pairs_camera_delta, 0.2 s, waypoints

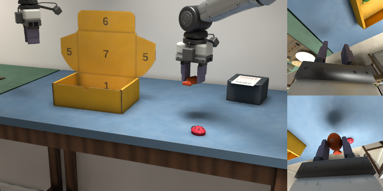R 148 -54 1120, 0 96 29, 84 16 -51, 38. L -385 -195 1300, 0 95 30, 44 27 -86, 40. Base. Camera 413, 0 -95 -30

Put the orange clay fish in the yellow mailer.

R: position x=-51 y=-7 z=+24 rotation rx=+0.0 ry=-4.0 rz=-0.7 grip=-3 | L: position x=+0 y=+0 z=+0 | base forward=+0 left=+0 turn_left=+0.0
